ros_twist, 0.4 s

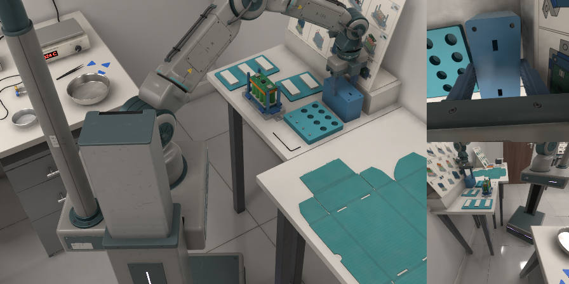R 406 -534 882, 0 -1 -100, 45 -89 0, 57. Base. Camera -835 -232 1899, 71 6 -70, 2 -100 -6

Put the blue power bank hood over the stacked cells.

twist: {linear: {x: 0.000, y: 0.001, z: 0.075}, angular: {x: 0.00, y: 0.00, z: 0.00}}
gripper: {position: 0.047}
cmd_vel: {linear: {x: 0.000, y: 0.000}, angular: {z: 0.000}}
